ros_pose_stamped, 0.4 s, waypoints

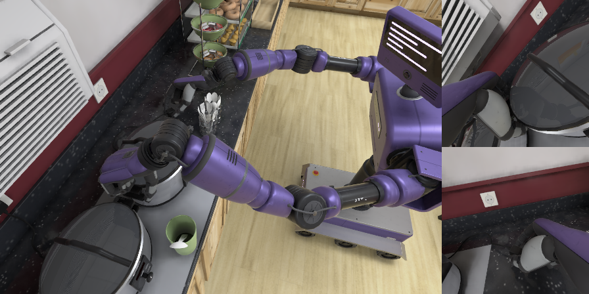R 1138 222 34, 26 62 -74, 91 -42 -3, 4, tips 25 77 216, 29 135 219, 11 79 109, -18 75 98, -39 74 89. L 1067 716 132, 5 22 -97, -100 0 -6, 48, tips 27 -30 218, 26 -130 216, 11 -78 110, -18 -74 98, -39 -73 89. Camera 660 1050 925, 17 -60 -78, -96 -28 1
right_pose: {position: {x: 1.1377, y: 0.2219, z: 0.0344}, orientation: {x: -0.788, y: -0.496, z: -0.298, w: 0.209}}
right_gripper: {position: 0.0040}
right_thumb: {thumb_x: 0.0252, thumb_y: 0.0766, thumb_z: 0.2156}
right_index: {index_x: 0.0286, index_y: 0.1350, index_z: 0.2190}
right_middle: {middle_x: 0.0106, middle_y: 0.0786, middle_z: 0.1094}
right_ring: {ring_x: -0.0175, ring_y: 0.0747, ring_z: 0.0983}
right_little: {little_x: -0.0389, little_y: 0.0736, little_z: 0.0894}
left_pose: {position: {x: 1.0668, y: 0.7157, z: 0.1324}, orientation: {x: -0.705, y: 0.700, z: 0.059, w: 0.099}}
left_gripper: {position: 0.0482}
left_thumb: {thumb_x: 0.0265, thumb_y: -0.0297, thumb_z: 0.2176}
left_index: {index_x: 0.0257, index_y: -0.1298, index_z: 0.2159}
left_middle: {middle_x: 0.0113, middle_y: -0.0784, middle_z: 0.1100}
left_ring: {ring_x: -0.0177, ring_y: -0.0740, ring_z: 0.0981}
left_little: {little_x: -0.0385, little_y: -0.0729, little_z: 0.0892}

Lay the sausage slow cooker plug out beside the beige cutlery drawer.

right_pose: {position: {x: 1.1286, y: 0.1664, z: 0.0537}, orientation: {x: -0.812, y: -0.478, z: -0.304, w: 0.144}}
right_gripper: {position: 0.0000}
right_thumb: {thumb_x: 0.0282, thumb_y: 0.0935, thumb_z: 0.2096}
right_index: {index_x: 0.0293, index_y: 0.1171, index_z: 0.2162}
right_middle: {middle_x: 0.0116, middle_y: 0.0786, middle_z: 0.1093}
right_ring: {ring_x: -0.0182, ring_y: 0.0747, ring_z: 0.0977}
right_little: {little_x: -0.0381, little_y: 0.0735, little_z: 0.0894}
left_pose: {position: {x: 1.0670, y: 0.7156, z: 0.1357}, orientation: {x: -0.705, y: 0.699, z: 0.055, w: 0.103}}
left_gripper: {position: 0.0329}
left_thumb: {thumb_x: 0.0274, thumb_y: -0.0536, thumb_z: 0.2134}
left_index: {index_x: 0.0287, index_y: -0.1088, index_z: 0.2119}
left_middle: {middle_x: 0.0113, middle_y: -0.0784, middle_z: 0.1099}
left_ring: {ring_x: -0.0177, ring_y: -0.0760, ring_z: 0.0971}
left_little: {little_x: -0.0372, little_y: -0.0721, little_z: 0.0898}
